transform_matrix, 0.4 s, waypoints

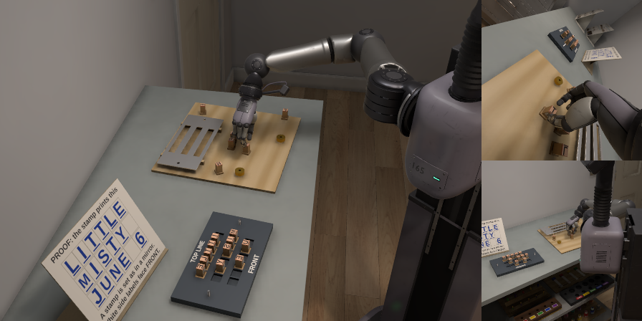R 186 -505 51, 0 0 -100, 90 44 0, 11, tips 13 23 104, 13 57 105, 5 36 62, -8 34 55. Base. Camera 1001 448 935, -51 -61 -61, -77 64 0
matrix: -0.443 0.896 -0.002 0.186 0.896 0.443 0.002 -0.505 0.003 -0.001 -1.000 0.051; gripper: 0.011; thumb: 0.013 0.023 0.104; index: 0.013 0.057 0.105; middle: 0.005 0.036 0.062; ring: -0.008 0.034 0.055
base: 0.000 0.000 0.000

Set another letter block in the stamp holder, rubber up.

matrix: -0.444 0.896 -0.002 0.187 0.896 0.444 0.002 -0.505 0.002 -0.001 -1.000 0.038; index: 0.013 0.056 0.106; middle: 0.005 0.037 0.062
